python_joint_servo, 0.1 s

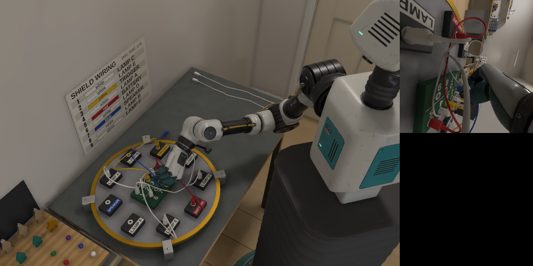R joints -6 29 114 60 -51 -100, 480 -260 105, 79 -7 -61, 9 100 0, 1, tips 17 34 124, 16 56 126, 7 45 63, -10 43 56, -22 42 51. Torso joints 434. Base. Camera 525 516 1142, -17 -67 -72, -97 24 0
arm.servo_j([-0.103, 0.507, 1.983, 1.049, -0.883, -1.737])
arm.gripper.move(0.001)
arm.move_thumb(0.017, 0.034, 0.124)
arm.move_index(0.016, 0.056, 0.126)
arm.move_middle(0.007, 0.045, 0.063)
arm.move_ring(-0.010, 0.043, 0.056)
arm.move_little(-0.022, 0.042, 0.051)
torso.move(0.434)
base.move(0.000, 0.000, 0.000)

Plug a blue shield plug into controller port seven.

arm.servo_j([-0.102, 0.513, 1.968, 1.081, -0.872, -1.747])
arm.gripper.move(0.000)
arm.move_thumb(0.019, 0.048, 0.120)
arm.move_index(0.018, 0.044, 0.122)
arm.move_ring(-0.010, 0.044, 0.056)
arm.move_little(-0.021, 0.041, 0.051)
